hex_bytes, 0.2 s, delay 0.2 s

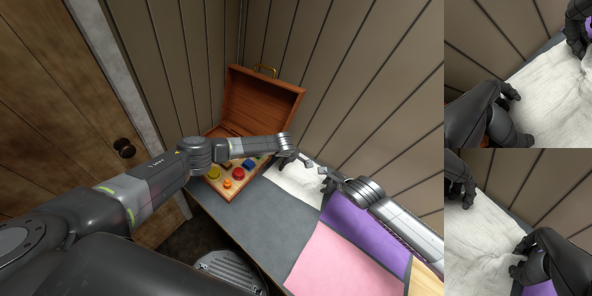R 416 593 302, -9 99 10, 61 -2 79, 23, tips 15 32 124, 21 61 125, 4 81 125, -12 78 121, -28 71 109. L 297 594 424, 1 100 1, -77 1 -64, 73, tips 15 -2 125, 21 -83 126, 4 -96 125, -13 -75 121, -27 -73 109. Base. Head 18 48. Camera 1429, 0 75 66, 100 1 0

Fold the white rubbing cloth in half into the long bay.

800800800800800800D4D7FF8157F88007E47FC8008008008008008007FF7C680080080080080080080045080080080080082280080080080080081F8007FF82A800800800800800800
